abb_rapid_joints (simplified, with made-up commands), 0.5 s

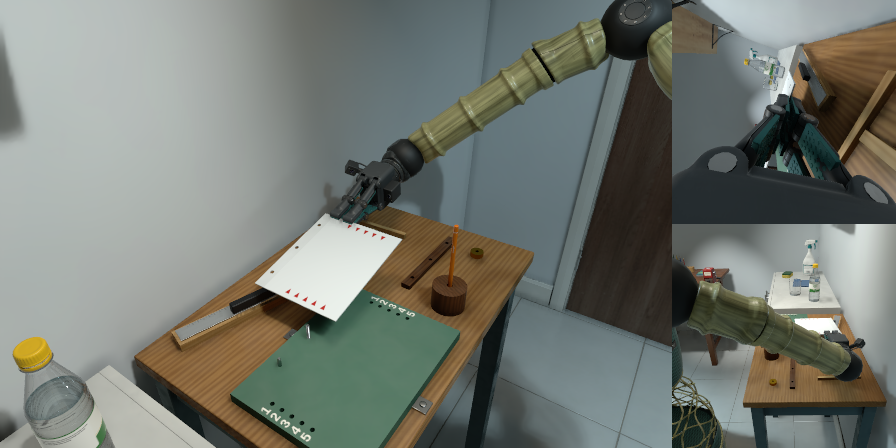R joints 124 21 28 88 56 -63 141, 827 22 882, -7 99 -14, 1 -14 -99, 1. Torso joints 397. Base. Camera 308 639 1375, 56 -63 -53, -76 -64 -4
MoveAbsJ [124.0,21.0,27.6,87.6,55.6,-62.9,141.0], v10, fine, tool0;
g_MoveTo 1.4;
Set_torso [397.0];
Set_base [0.0,0.0,0.0];

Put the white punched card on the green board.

MoveAbsJ [125.6,20.9,32.1,99.2,61.2,-53.5,133.5], v300, fine, tool0;
g_MoveTo 0.1;
Set_base [-0.1,0.0,0.0];
